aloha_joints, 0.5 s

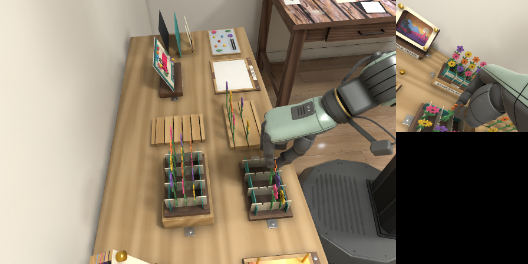R joints -51 4 113 -30 -84 41, 469 333 155, 11 1 -99, 99 7 12, 0, tips 20 47 148, 24 62 150, 8 53 76, -13 51 68. Torso joints 740. Base. Camera 532 702 658, 18 -63 -75, -98 -21 -6
[-0.893, 0.064, 1.969, -0.527, -1.468, 0.721, 0.00, 0.020, 0.047, 0.148, 0.024, 0.062, 0.150, 0.008, 0.053, 0.076, -0.013, 0.051, 0.068, 0.740, 0.000, 0.000, 0.000]

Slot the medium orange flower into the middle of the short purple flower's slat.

[-0.895, 0.053, 1.935, -0.525, -1.425, 0.749, 0.00, 0.023, 0.061, 0.143, 0.025, 0.048, 0.144, 0.008, 0.054, 0.076, -0.014, 0.052, 0.067, 0.740, 0.000, 0.000, 0.000]
